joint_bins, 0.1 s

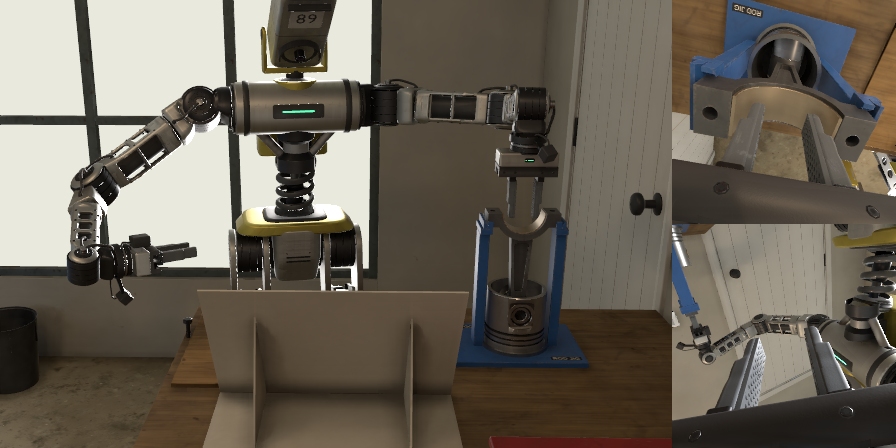R joints 27 56 -39 72 -32 105 -111, 347 -261 189, -35 94 -1, -93 -35 -9, 36. L joints 93 54 -80 71 87 -102 7, 515 391 292, -1 0 -100, -17 -98 0, 34. Torso joints 477. Base. Camera 1928 -198 737, -94 15 -30, 15 99 0

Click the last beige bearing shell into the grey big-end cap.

134 129 125 139 108 124 122 80 131 127 129 126 128 124 127 79 128 128 128 128
